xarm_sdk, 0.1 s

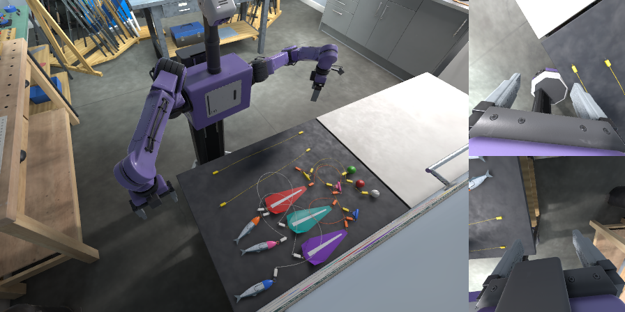R 488 -468 274, 0 0 -100, 0 -100 0, 94. L 299 456 201, 0 0 -100, 67 -74 0, 94. Base. Camera 857 -427 934, -49 33 -81, 55 83 1
right.set_servo_cartesian([487.7, -468.0, 273.9, 180.0, 0.0, 0.0])
right.set_gripper_position(850)
left.set_servo_cartesian([298.7, 456.1, 201.0, -179.8, -0.3, 41.9])
left.set_gripper_position(848)
base.move(0.0, 0.0, 0.0)

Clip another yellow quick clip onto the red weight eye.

finish()
